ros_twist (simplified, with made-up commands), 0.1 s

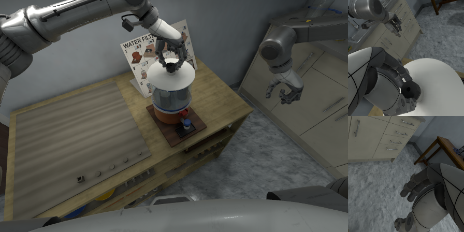R 490 -466 205, 0 0 -100, -51 -86 0, 42, tips 14 22 134, 26 79 135, 7 80 135, -11 44 71. L 596 -42 315, -1 1 -100, 19 98 1, 29, tips 15 -29 134, 26 -75 135, 7 -72 134, -11 -45 61. Base. Head -6 56. Camera 128 -9 666, 56 -6 -83, -10 -100 0

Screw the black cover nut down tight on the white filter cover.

right_twist: {linear: {x: 0.001, y: -0.003, z: -0.002}, angular: {x: 0.00, y: 0.00, z: 0.00}}
right_gripper: {position: 0.042}
right_thumb: {thumb_x: 0.000, thumb_y: 0.000, thumb_z: 0.000}
right_index: {index_x: 0.000, index_y: 0.000, index_z: 0.000}
right_middle: {middle_x: 0.000, middle_y: 0.000, middle_z: 0.000}
right_ring: {ring_x: 0.000, ring_y: 0.000, ring_z: 0.000}
left_twist: {linear: {x: -0.001, y: -0.006, z: 0.000}, angular: {x: -0.04, y: 0.03, z: -1.08}}
left_gripper: {position: 0.030}
left_thumb: {thumb_x: 0.002, thumb_y: 0.026, thumb_z: -0.001}
left_index: {index_x: -0.001, index_y: -0.018, index_z: -0.002}
left_middle: {middle_x: -0.001, middle_y: -0.012, middle_z: 0.000}
left_ring: {ring_x: 0.000, ring_y: 0.000, ring_z: 0.000}
cmd_vel: {linear: {x: 0.000, y: 0.000}, angular: {z: 0.00}}
head: {pan: 0.00, tilt: 0.00}
